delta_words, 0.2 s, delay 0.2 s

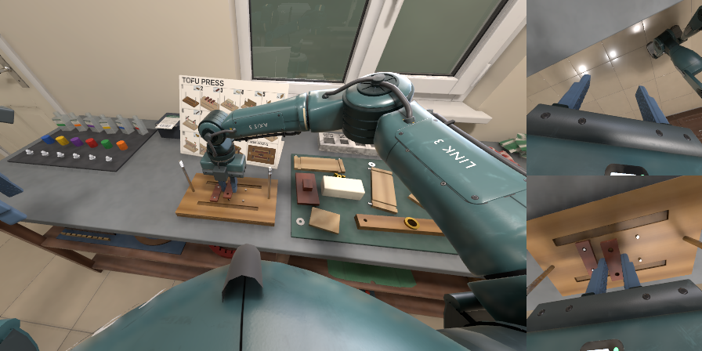R -105 418 350, 0 100 0, 99 0 -12, 23. L -452 260 184, 0 100 -1, 73 -1 -68, 76. Base. Camera 481, 0 72 69, 100 0 0

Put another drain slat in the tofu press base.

R left 2 down 8 away 1 tipaway 0 close 23 L right 0
